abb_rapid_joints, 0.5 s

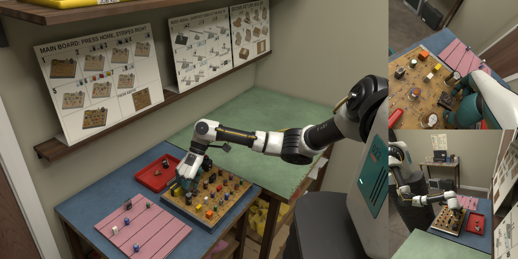R joints 13 37 83 71 -83 -69, 430 -377 15, 0 0 -100, 42 91 0, 21, tips 15 22 125, 15 71 126, 6 44 74, -10 40 66, -21 39 60. Torso joints 402. Base. Camera 303 387 735, 13 -85 -52, -99 -16 1
MoveAbsJ [12.9,37.5,82.8,71.2,-83.2,-69.4], vmax, fine, tool0;
g_MoveTo 20.7;
Set_thumb [14.7,21.9,124.7];
Set_index [15.2,71.3,125.6];
Set_middle [6.2,43.7,74.2];
Set_ring [-9.7,40.0,65.8];
Set_little [-21.2,39.2,59.7];
Set_torso [401.8];
Set_base [0.0,0.0,0.0];

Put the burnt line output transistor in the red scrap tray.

MoveAbsJ [12.7,38.2,83.9,71.7,-83.4,-68.5], vmax, fine, tool0;
g_MoveTo 0.0;
Set_thumb [14.8,31.0,123.9];
Set_index [15.1,63.0,125.0];
Set_middle [6.1,43.6,74.1];
Set_little [-20.8,39.4,60.0];
Set_base [-0.2,0.0,0.0];
